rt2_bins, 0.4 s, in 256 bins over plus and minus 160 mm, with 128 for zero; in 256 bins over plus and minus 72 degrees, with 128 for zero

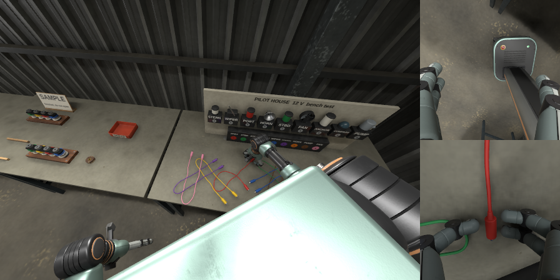R 384 -460 1, 3 -11 -99, 96 27 0, 26, tips 0 -22 129, 12 21 130, -12 21 131. L 232 248 131, 0 -1 -100, -9 -100 1, 126, tips 0 75 145, 12 -74 147, -12 -74 147. Base. Head -26 53. Camera 118 -33 799, 54 -26 -80, -44 -90 0

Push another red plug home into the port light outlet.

0 128 128 128 128 128 128 225 128 133 128 128 124 128 128 124 128 128 128 128 128 128 128 0 128 128 128 128 128 128 128 128 128 128 128 128 128 128
